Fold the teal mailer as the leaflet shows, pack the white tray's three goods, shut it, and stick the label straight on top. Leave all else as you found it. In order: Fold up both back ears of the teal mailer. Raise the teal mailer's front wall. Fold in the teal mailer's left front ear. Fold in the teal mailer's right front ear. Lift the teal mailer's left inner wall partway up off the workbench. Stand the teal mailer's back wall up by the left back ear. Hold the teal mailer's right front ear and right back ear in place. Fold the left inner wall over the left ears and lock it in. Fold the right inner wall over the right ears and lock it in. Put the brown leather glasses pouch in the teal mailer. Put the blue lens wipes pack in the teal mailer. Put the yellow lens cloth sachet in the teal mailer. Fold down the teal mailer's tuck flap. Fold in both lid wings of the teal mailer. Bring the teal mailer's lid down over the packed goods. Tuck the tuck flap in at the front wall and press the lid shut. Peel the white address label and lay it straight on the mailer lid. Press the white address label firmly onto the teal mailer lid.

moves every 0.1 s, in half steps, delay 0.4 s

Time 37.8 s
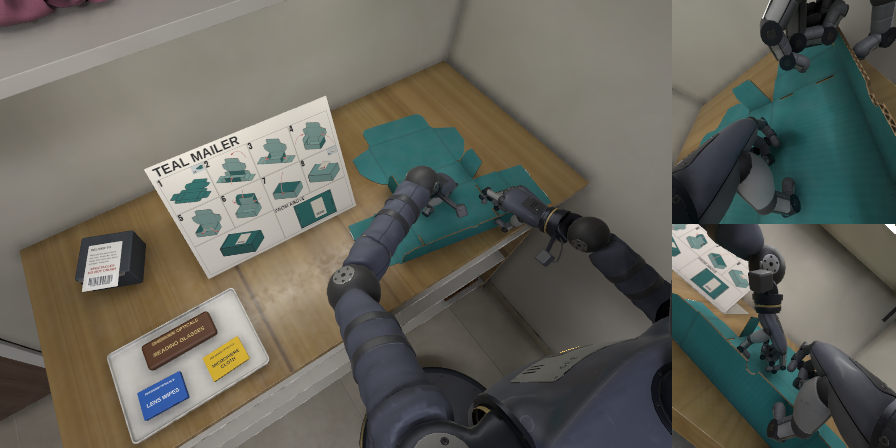C560 R593700372467587537443450566029t516516607i516578608m506543575r490540566l479539560e677687283 L568718387501600501429501429029t516483606i516421607m506457574r490460566l478461559e507660305

R495512520t499500499
R502498494504498502500t500500499
R509484474510498507500
R514484463506498506500
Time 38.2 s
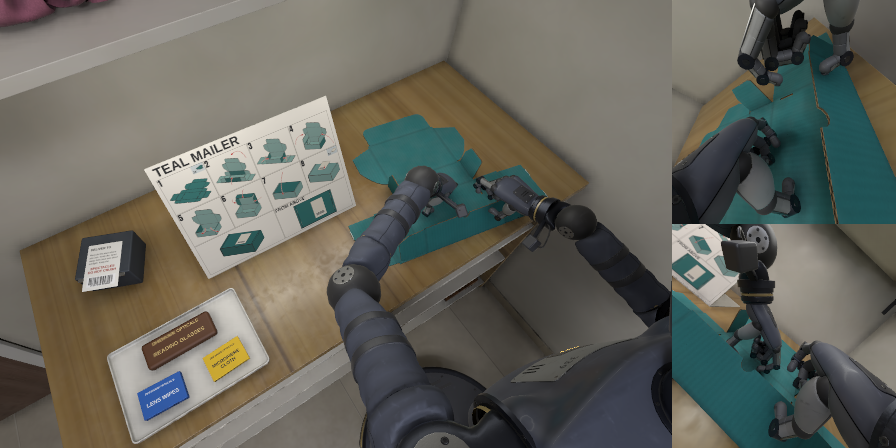C560 R591703380470588536444453569028t515517606i516578608m506543575r490540566l479539560e672690290 L568718387501600501429501429029t516483607i516422608m506457574r490460566l478461559e507660305

R514492461502496504500t500499500
R518496467500484502500
R523498475500470500500t501498500
R529498482500464500500 Li500500501
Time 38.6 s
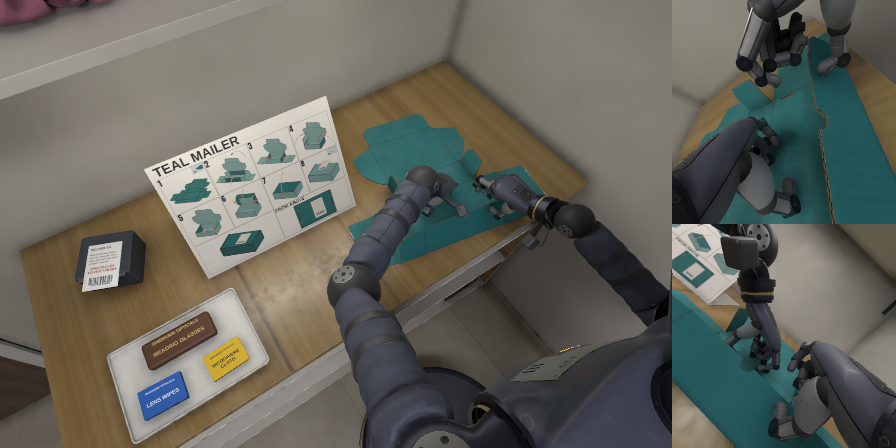C560 R592701379470587538445451568028t515517606i516578608m506543575r490540566l479539560e673689288 L568718387501600501429501429029t516484607i516422608m506457574r490460566l478461559e508660305

R527498483500464502500 Lt503505501
R523498489500470502500e577378564
R512496493500476502500e550384569
R506498492500478502500e537356596
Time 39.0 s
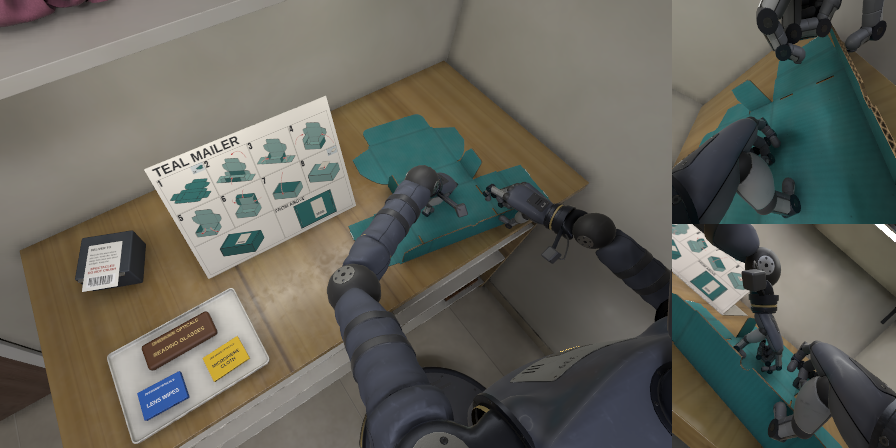C560 R596699371464586536438449560029t515517607i516578608m506543575r490540566l479539560e686680286 L568718387501600501429501430029t516484607i516422608m506457574r490460566l478461559e508660305

R512500501500484500500e519350603
R518500507500488500500e502388572 Lt504505501
R522498505500490500500e496422542
R520500499498486502500
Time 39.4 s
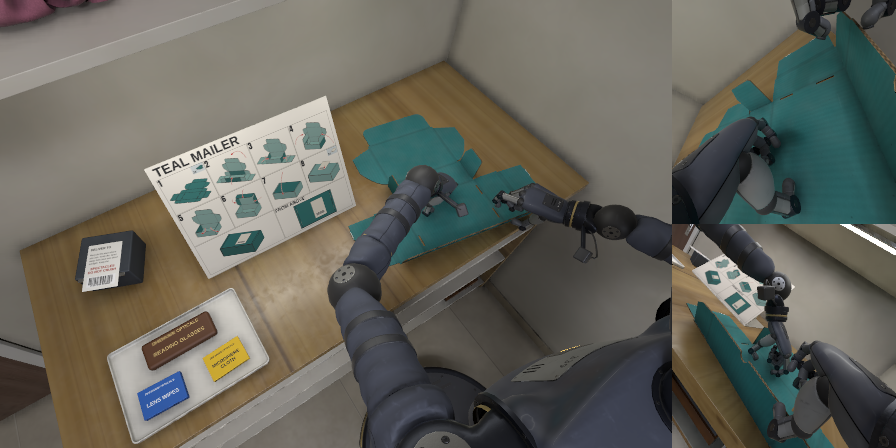C560 R600698367456585527427448545029t516516607i516578608m506543575r490540566l479539560e703654300 L568718387500600501429501429029t516484607i516422608m506457574r490460566l478461559e508660305

R520500499498488502500
R516502497498486502500
R522498499500478502500
R532496502500470504500
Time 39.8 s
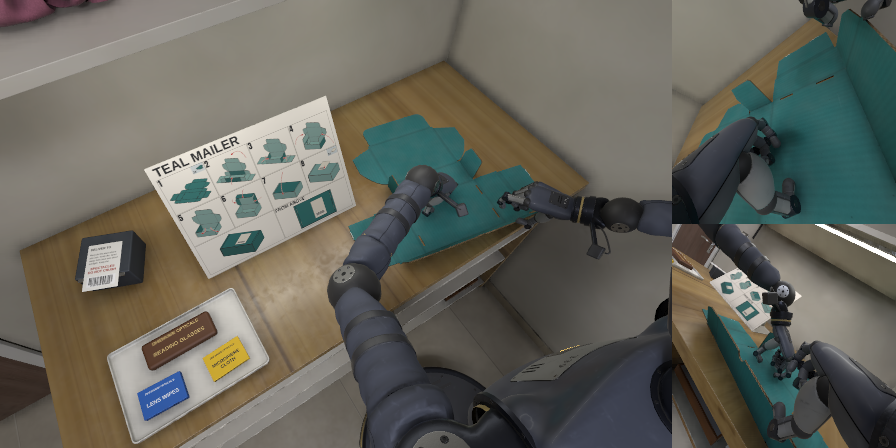C560 R603697367453585524423447536029t516516607i516578608m506543575r490540566l479539560e705629316 L568718387500600501429501430030t516484607i516422608m506457574r490460566l478461559e508660305

R538496500500466504500
R538498500500466502500 Lt504505502
R524500501498478502500 Li500499501
hold
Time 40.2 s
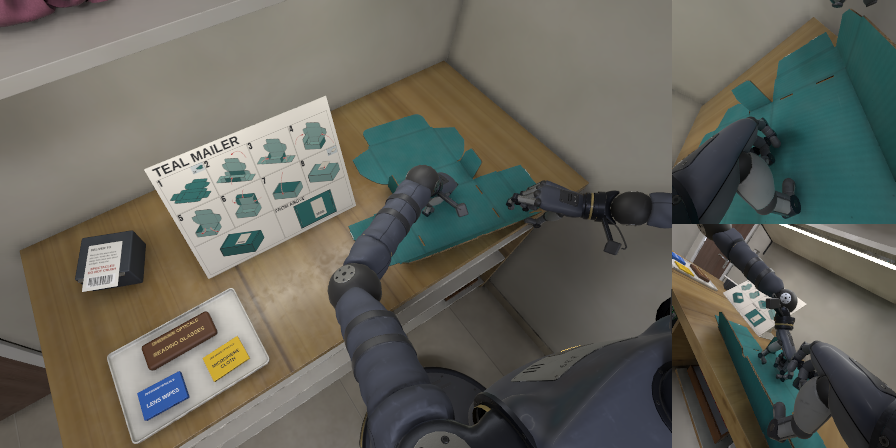C560 R608696366449584518420446526029t516516607i516578608m506543575r490540566l479539560e706624317 L568718387500600501429501430030t516484607i516422608m506457574r490460566l478461559e508660305

hold
hold
hold
hold
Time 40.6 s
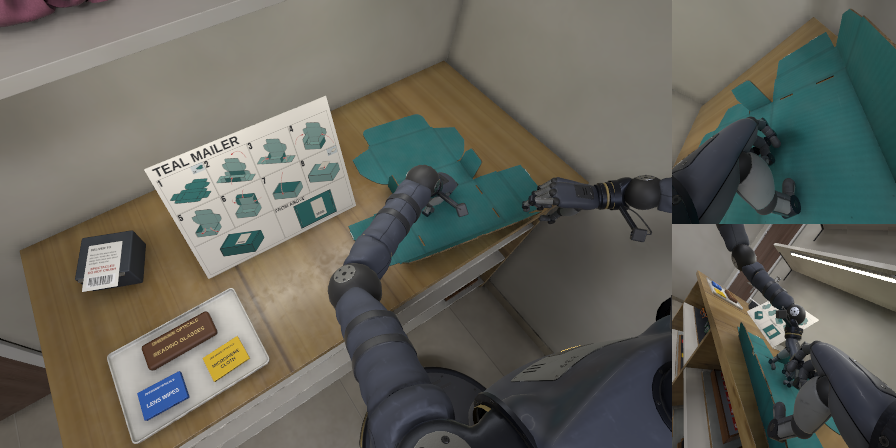C560 R615695364444583506418444508029t516516607i516578608m506543575r490540566l479539560e706623317 L568718387500600501429501430030t516484607i516422608m506457574r490460566l478461559e508660305

R498502502
hold
hold
R498498530500494498500
R499498552500492500500
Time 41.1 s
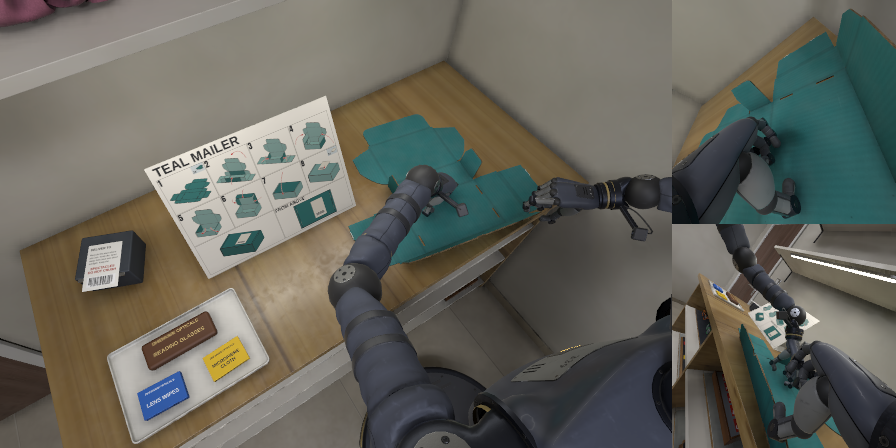C560 R615695364444583506418444508029t516516607i516578608m506543575r490540566l479539560e706623317 L568718387500600501429500430030t516484607i516422608m506457574r490460566l478461559e508660305

R500520542500494506500
R503544520499498510500 Lt503505502
R503546512499500512500
R505534518501500510500
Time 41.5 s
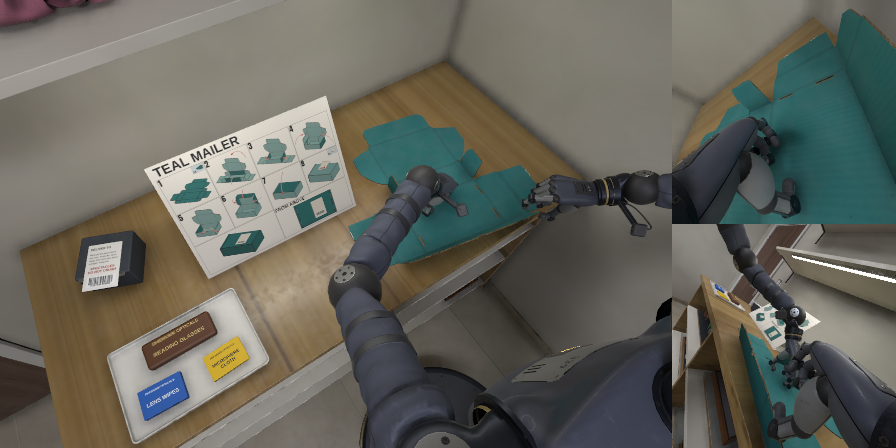C560 R614694368444583505417444506029t516516607i516578608m506543575r490540566l479539560e705625318 L568718387500600501429501430029t515484607i516422608m506457574r490460566l478461559e508660305

R503522522500500508500
R501512526500500504500t501500500
R494506536500500502500
R484502543500500500500
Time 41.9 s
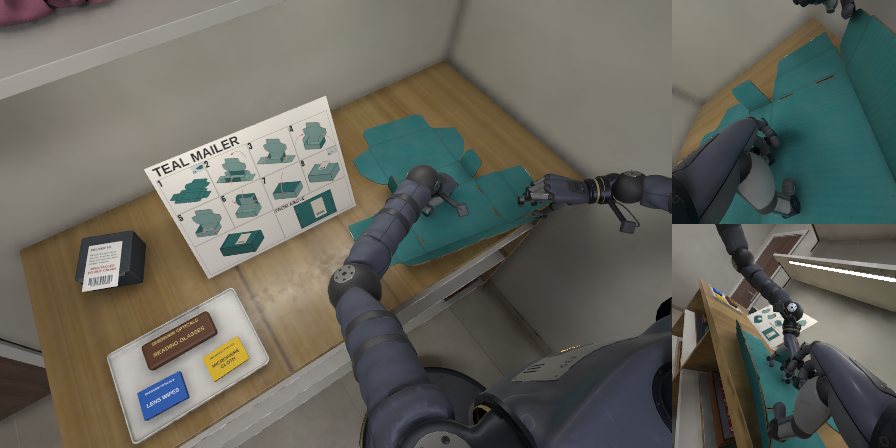C560 R615701372438579503422438504029t515516607i516578608m506543575r490540566l479539560e702634320 L568718387500600501429501430030t515484607i516422608m506457574r490460566l478461559e508660305

R472500545498500492500
R462498540499500484500 Lt503505501
R452498530499502480500
R447498521499502478500 Lt502505501
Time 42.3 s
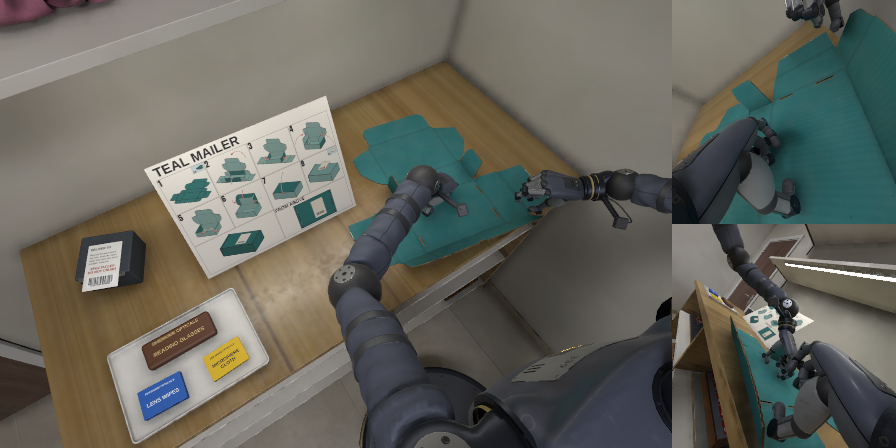C560 R614703378436577503423436504029t516516607i516578608m506543575r490540566l479539560e700641322 L568718387500600501429501430029t515484607i516422608m506457574r490460566l478461559e508660305

R445500511499500480500 Lt502505502
R446502499499500486500
R453502485498494492500
R459502472500484498500 Li500498500
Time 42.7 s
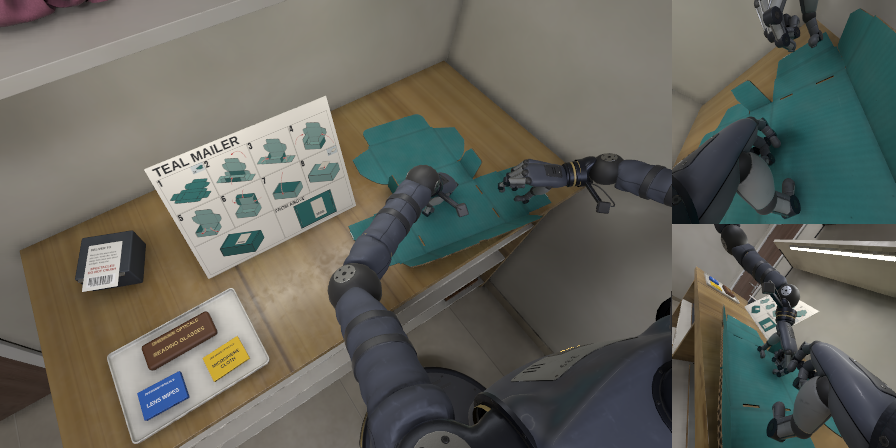C560 R606702384445584503416445504029t516516607i516578608m506543575r490540566l479539560e695643327 L568718387500600501429501430030t515484607i516422608m506457574r490460566l478461559e508660305

R468506460500478500500
R478510453500474500500
R489510451500472500500
R493512452498472500500 Lt504505502i500500501
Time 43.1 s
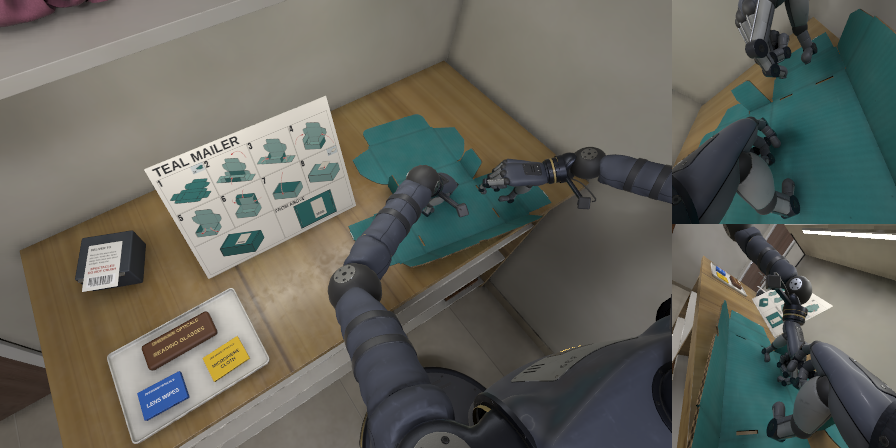C560 R595702382453588501412453502029t516516607i516578608m506543575r490540566l479539560e691643332 L568718387500600501429500430030t515484607i516422608m506457574r490460566l478461559e508660305

R498514456498474500500
R500510468498480500500
R500492508498496500500
R495474548500514500500
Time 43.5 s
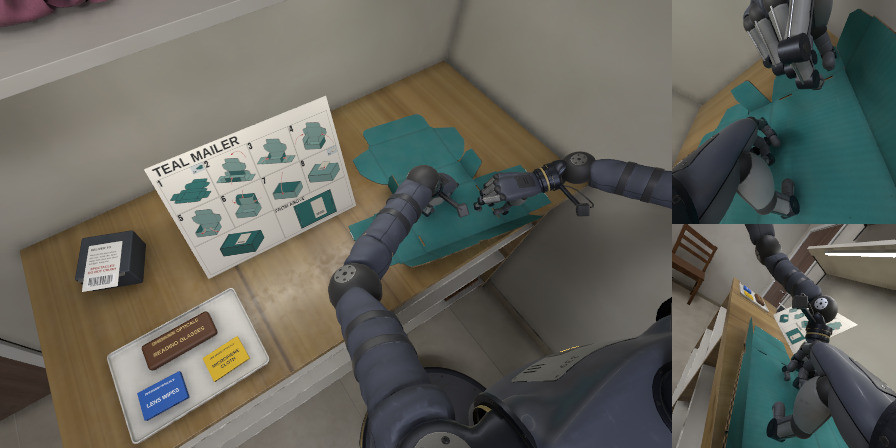C560 R591703370454588493413453484029t516516607i516578608m506543575r490540566l479539560e690645333 L568718387500600500429500430030t514484607i516421607m506457574r490460566l478461559e508660305

R499460564500524500500
R505454562500528500500
R511452555500530500500 Li500500501
R518452547500530498500
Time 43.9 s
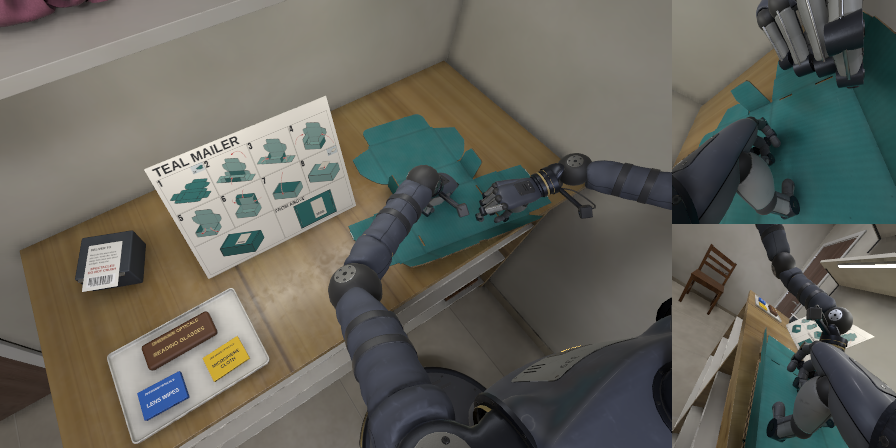C560 R591703367455588488415453477029t516516607i516578608m506543575r490540566l479539560e689646334 L568718387500600501429500430030t514484607i516422607m506457574r490460566l478461559e508660305

R522454539499518490500
R524458533499506480500
R517474523499502484500
hold
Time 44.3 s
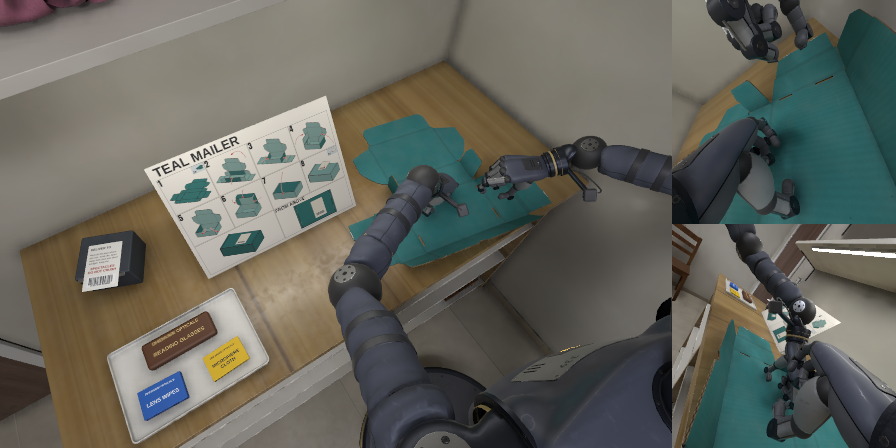C560 R593692379454589498412453495029t516516607i516578608m506543575r490540566l479539560e691641334 L568718387500600500429500430030t514484607i516422608m506457574r490460566l478461559e508660305

hold
hold
Li499501500
Ri500501500
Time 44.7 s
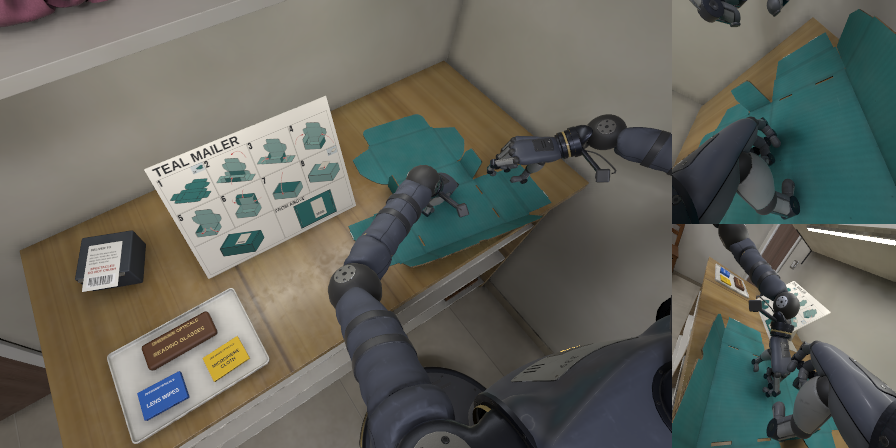C560 R597685384463593500407463501029t516516607i516578608m506543575r490540566l479539560e693634334 L568718387500600501429501430030t514484607i516422608m506457574r490460566l478461559e508660305

Rt514507504i500507502m500500505r500500501 Lt505504501
Rt538525502i501529507m498511531r499500517l500499506 Li500501500
Rt551546491i504547502m497554551r496526548l497508529 Lt505504502
Rt540561475i509552490m498598530r492578547l487542544
Rt510564466i508537484m500599496r493598518l481574526
Rt488548471i507519487r496578489l482574499 Lt504504502
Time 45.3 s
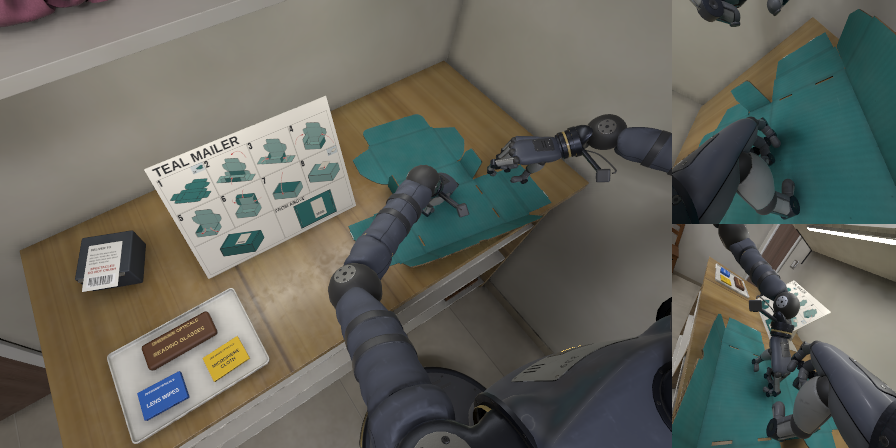C560 R597685384463593500407463501029t519517608i516579608m506543576r490540566l479539560e693634334 L568718387500600500429500430030t514484607i516422607m506457574r490460566l478461559e508660305

Ri504508493l493543486
Rt488509496m500506494r500510491l500515490
R500504506500500498500t495502501r500506494l501507493 L494532494
R504502502501498486500 L494506494
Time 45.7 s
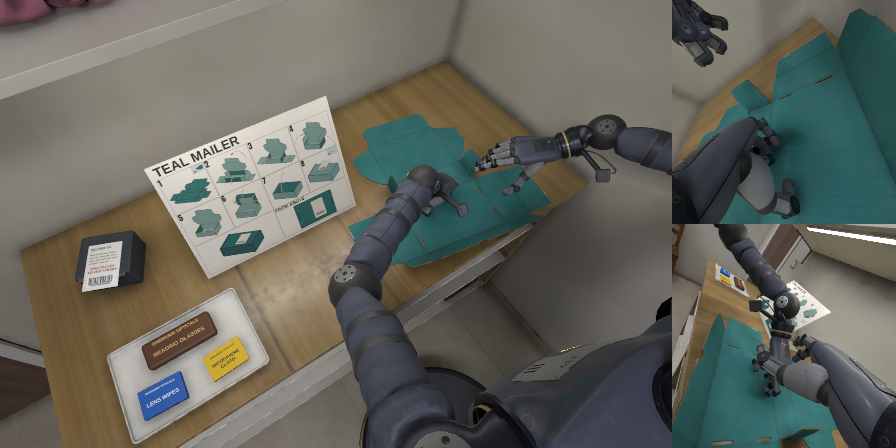C560 R597685384463593500407463501041t574578589i523636604m503631620r483606620l466574605e693634334 L568718387500600500429500430030t515484607i516422607m506457574r490460566l478461559e508659305

R510500501499498472500t499500501l500503496 L494476494
R514498499500498466500t501499500 L496446496
R514496493500498466500t501500499 L498428496t499499499i500499500
R515496491502498466500t500501499 L497430490502500498500t498497498
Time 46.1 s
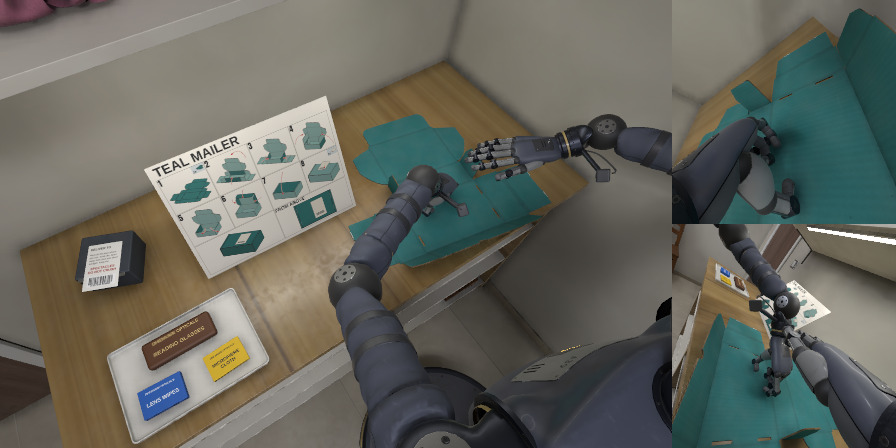C560 R597685384463593500407463501030t557604574i527644597m504653602r483642601l460620589e693634334 L568718387500600500429500430029t515484607i516422607m506457574r490460566l478461559e508660305

R514498495502498464500 L497436486504500496500
R512502499500498464500 L493450478506500494500
R510504497500498466500t501500500 L490460465509500490500t499499500
R508506494500498466500t499500500e475490525 L487468449513498487500e436514459
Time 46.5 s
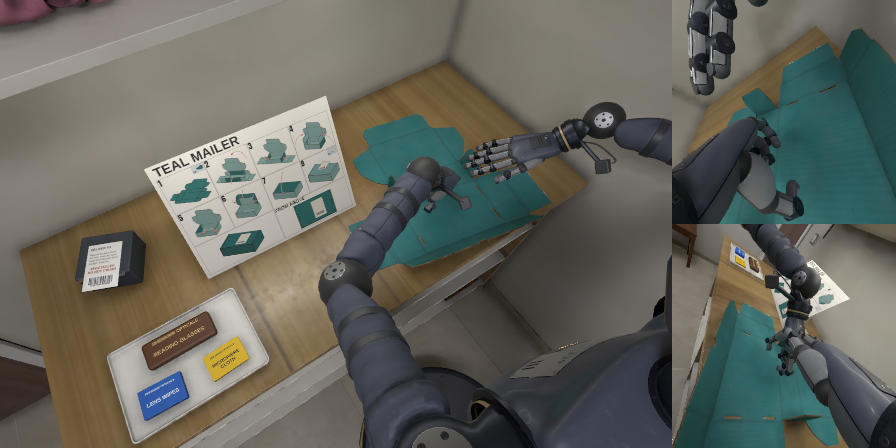C560 R601685384485599500401485499030t556603575i527644597m504654602r483645598l460623585e692631336 L567709386500600500429500430033t518487609i516423607m506457574r490460566l478461559e503657305

R508506494502498464500 L483478437517498485500
R506510494502498466500 L484486431517500483500
R502520492499500472500 L482488429517500481500
R498544492499500482500 L482490429517498481500
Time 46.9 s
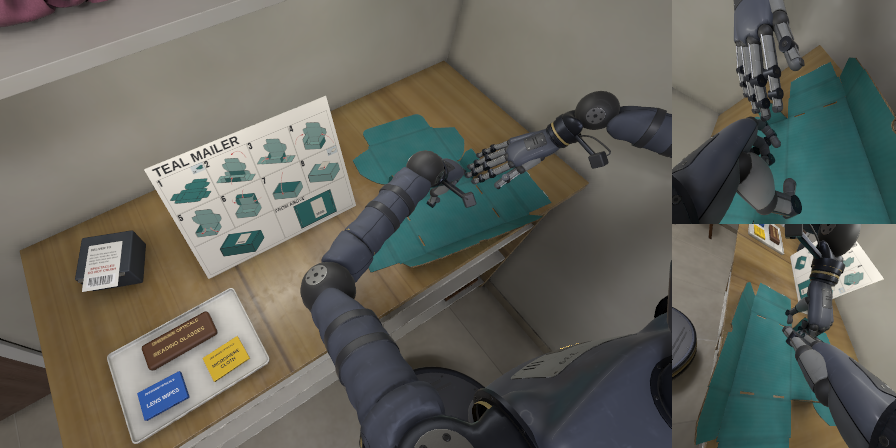C560 R605685383511599500401511497030t557604574i527644597m504654602r483645598l460623585e688630340 L566697381505600505429507430030t517484607i516422607m506457574r490460566l478461559e495656302

R492570492 L484490429517498483500
R485586489 L484490429517498483500
R481588489 L482490429517498483500
R486566493 L484494433517500483500
